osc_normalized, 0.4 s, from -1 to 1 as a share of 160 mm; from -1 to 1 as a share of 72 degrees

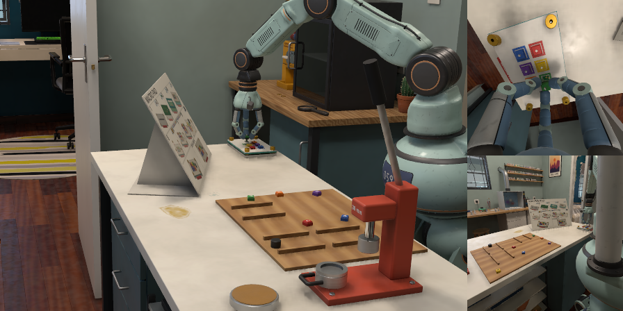R 320 -511 54, -1 1 -100, 72 -70 -1, 15, tips 0 -16 147, 13 8 146, -13 8 146. Base. Camera 1094 1587 590, -32 -91 -26, -95 32 2

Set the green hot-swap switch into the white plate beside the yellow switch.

[-0.004, -0.006, -0.028, 0.000, 0.000, 0.000, 1.00, 0.000, 0.000, 0.000, 0.009, 0.000, 0.002, 0.000, 0.000, 0.000, 0.000, 0.000, 0.000]
